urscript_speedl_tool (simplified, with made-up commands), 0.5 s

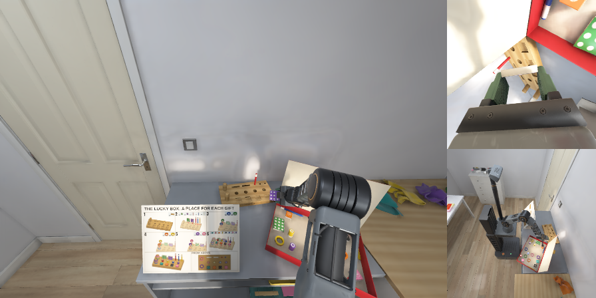R 311 661 563, -17 74 65, -12 64 -76, 54. Base. Camera 808, 0 53 85, 100 0 0

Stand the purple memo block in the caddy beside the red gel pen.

speedl(in_tool([-0.087, -0.073, 0.075, -0.10, -0.04, -1.07]), a=5)
rq_move(121)
set_base([0.000, 0.000, 0.000])
